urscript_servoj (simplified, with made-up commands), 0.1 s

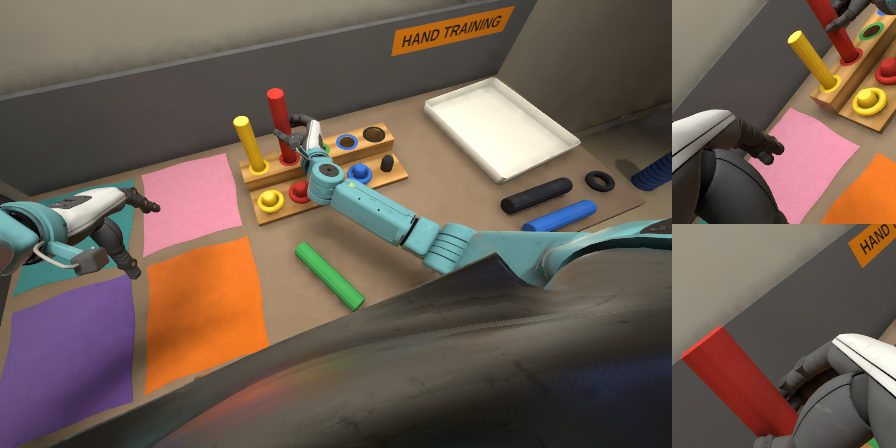R joints 26 11 -37 82 -50 -39 156, 636 -102 970, 80 56 -19, 57 -82 0, 29, tips 15 24 124, 21 68 125, 4 69 125. L joints 38 51 -36 139 42 -91 46, 399 197 1032, 0 0 -100, -97 26 0, 96, tips 15 12 123, 21 -106 124, 4 -106 125. Torso joints 371. Base. Head -22 61. Camera 109 -25 1409, 45 -18 -87, -38 -93 0
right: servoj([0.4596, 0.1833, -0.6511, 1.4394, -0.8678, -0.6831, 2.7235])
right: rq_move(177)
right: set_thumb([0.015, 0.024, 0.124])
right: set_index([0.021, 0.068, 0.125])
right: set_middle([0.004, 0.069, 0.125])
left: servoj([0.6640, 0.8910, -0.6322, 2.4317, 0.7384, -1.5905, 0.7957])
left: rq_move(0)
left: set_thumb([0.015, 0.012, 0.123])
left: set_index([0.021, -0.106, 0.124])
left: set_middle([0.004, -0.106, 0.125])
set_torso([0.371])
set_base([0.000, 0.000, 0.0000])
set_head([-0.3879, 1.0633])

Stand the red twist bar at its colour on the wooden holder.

right: servoj([0.4558, 0.1766, -0.6475, 1.4209, -0.8913, -0.6713, 2.7437])
right: rq_move(216)
right: set_thumb([0.018, 0.053, 0.114])
right: set_index([0.020, 0.047, 0.119])
right: set_middle([0.005, 0.057, 0.121])
